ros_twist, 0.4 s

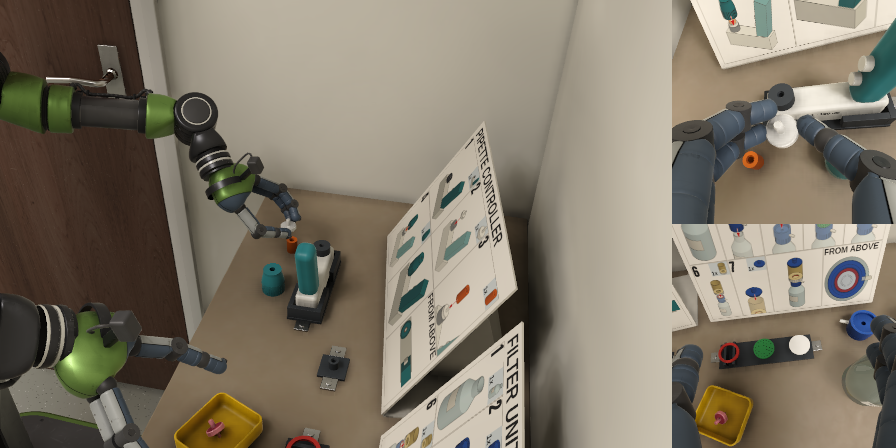R 557 -221 245, 76 0 -65, 0 -100 0, 126, tips 0 -75 146, 12 74 147, -12 74 147. L 499 291 107, 77 12 -62, -4 -97 -24, 18, tips 0 18 145, 12 -14 145, -12 -20 147. Base. Camera 809 -611 828, -19 77 -60, 97 25 1

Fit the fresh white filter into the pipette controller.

right_twist: {linear: {x: 0.000, y: 0.000, z: 0.000}, angular: {x: 0.00, y: 0.00, z: 0.00}}
right_gripper: {position: 0.126}
right_thumb: {thumb_x: 0.000, thumb_y: 0.000, thumb_z: 0.000}
right_index: {index_x: 0.000, index_y: 0.000, index_z: 0.000}
right_middle: {middle_x: 0.000, middle_y: 0.000, middle_z: 0.000}
left_twist: {linear: {x: 0.118, y: 0.019, z: -0.019}, angular: {x: 0.10, y: 0.00, z: 0.00}}
left_gripper: {position: 0.003}
left_thumb: {thumb_x: 0.000, thumb_y: 0.000, thumb_z: 0.000}
left_index: {index_x: 0.000, index_y: 0.000, index_z: 0.000}
left_middle: {middle_x: 0.000, middle_y: 0.000, middle_z: 0.000}
cmd_vel: {linear: {x: 0.000, y: 0.000}, angular: {z: 0.000}}
